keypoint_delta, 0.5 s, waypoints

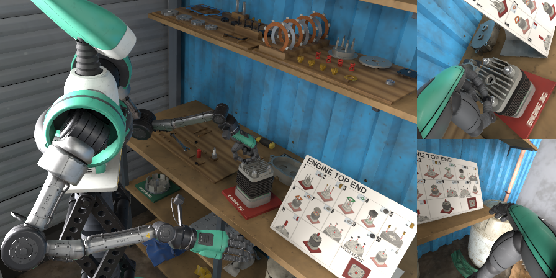R 98 872 824, 47 81 35, 88 -39 -27, 96, tips 15 -21 118, 21 115 119, 4 116 120, -12 116 116, -28 111 97. L 177 865 1260, -1 100 1, -100 -1 0, 2, tips 18 -34 106, 19 -58 108, 7 -45 65, -10 -42 57, -22 -41 52. Base. Camera 1038, 2 52 85, 100 -5 0

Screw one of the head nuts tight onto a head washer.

R500500500504498499496502501t500500500i500500500m500500499r500500500l500502499 L500501500494501500506501500t500504500i500497500m500500500r500501501l500500500
